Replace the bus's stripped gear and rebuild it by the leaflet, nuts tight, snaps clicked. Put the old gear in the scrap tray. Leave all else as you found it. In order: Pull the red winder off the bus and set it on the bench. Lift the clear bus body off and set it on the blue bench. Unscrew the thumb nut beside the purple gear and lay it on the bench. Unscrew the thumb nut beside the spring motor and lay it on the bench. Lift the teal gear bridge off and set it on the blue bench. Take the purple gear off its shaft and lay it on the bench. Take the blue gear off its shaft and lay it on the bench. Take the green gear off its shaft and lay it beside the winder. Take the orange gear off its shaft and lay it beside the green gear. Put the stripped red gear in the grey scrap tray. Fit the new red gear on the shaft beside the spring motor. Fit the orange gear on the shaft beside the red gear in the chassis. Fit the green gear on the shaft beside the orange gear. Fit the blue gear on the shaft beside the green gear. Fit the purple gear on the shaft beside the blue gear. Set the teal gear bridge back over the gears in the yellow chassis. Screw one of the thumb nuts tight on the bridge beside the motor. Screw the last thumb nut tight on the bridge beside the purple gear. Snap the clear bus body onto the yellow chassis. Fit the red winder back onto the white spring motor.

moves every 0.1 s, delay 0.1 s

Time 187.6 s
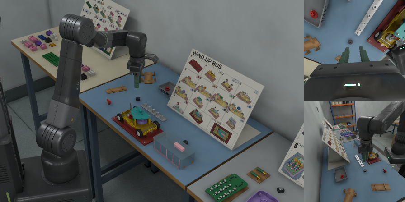C534 R478767678500600499481499402032e425664613

R499537507
R499526501
R499513498
hold
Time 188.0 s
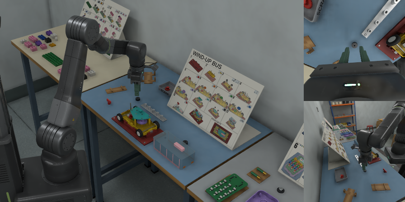C534 R478781681500600500486500401032e429669622

R500500499
hold
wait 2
R500507499
R500516499
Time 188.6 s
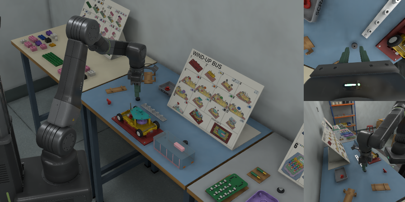C534 R478781681500600500486500401032e429670623

R500518499
R500513499
R500507499
R500503499
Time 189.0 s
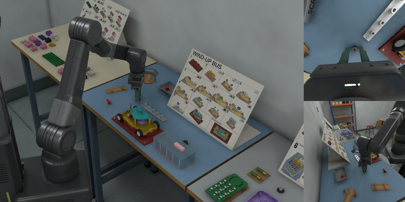C534 R478788681500600500486500401032e431672626

hold
hold
R499499499500500500468
hold
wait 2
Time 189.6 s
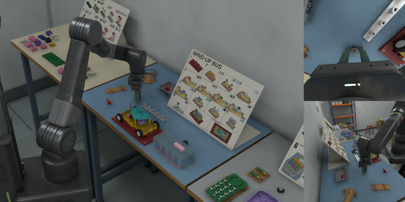C534 R478789681500600500486500401032e431672626

hold
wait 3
R500490499
R500479499
R499462499
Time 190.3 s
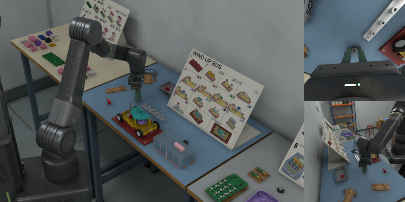C534 R478788681500600500486500401021e431672626

R499450498
R499445495500498500500
R500448489500495500500
R500459475500488500500
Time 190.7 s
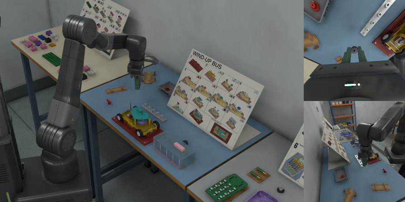C534 R478769680500600500487500401021e426666617

R500471461500480500500
R500485449500474500500
R499494444499472500500
R499499444499472500500
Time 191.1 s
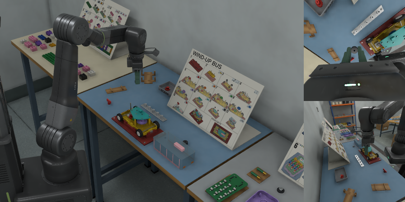C534 R478756669500600501508501400021e421659603

R500501448499473500500
R500505458500478500500
R500510469500485500500
R500518483499492500500
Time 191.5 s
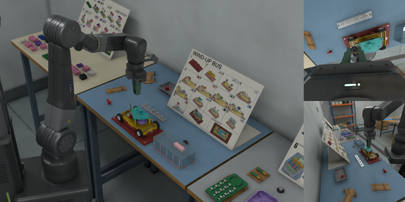C534 R478756644500600501549501413021e416655590

R500524493499496500500
R500522498
R500515499
R499507499
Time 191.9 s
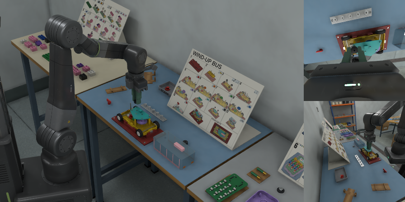C534 R479765640500600500557500417021e418656591

hold
hold
R500499500
hold
hold
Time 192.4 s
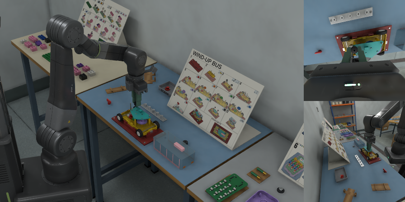C534 R479767640500600500556500417021e419656592

hold
R500500500
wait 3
R500500499
R500502498
R500504498
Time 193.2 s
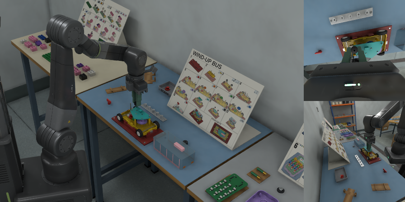C534 R479767640500600500556500417021e419656592

R500504499
R499504500
R499503500
R500502499
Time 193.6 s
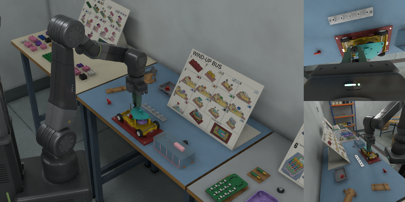C534 R479769640500600500556500417021e420656593

R500499499
hold
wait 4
R500499499501520500500
R500499499501540500500
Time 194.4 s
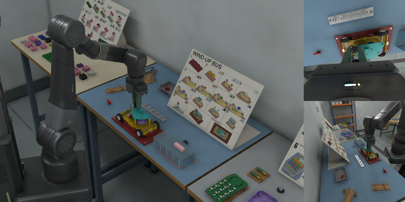C534 R479769640500600500556500417021e420657593

R499500499500551500500
R499500499500555500500
R499500499501558500500
R499500499501558500500
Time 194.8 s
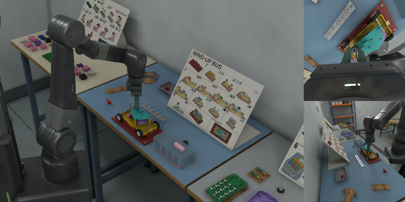C534 R479769640500600500491500400021e420656593

R499500499500558500500
R499500500500558500500
R499500500501559500500
R499500500501559500500
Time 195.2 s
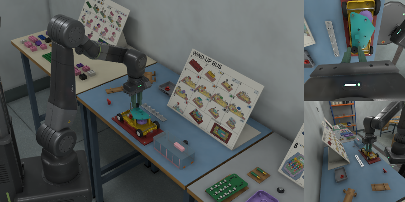C534 R479769640500600500419500442021e420656593

R499500500500558501500
R499500500500558501500
R499500501501558500500
R499500501501558500500
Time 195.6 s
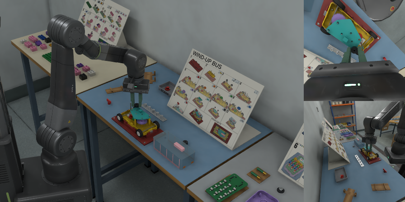C534 R478769640500600500403500524021e420656593

R499500501501558500500
R499500501500558501500
R500500501501554501500
R500500501501547500510
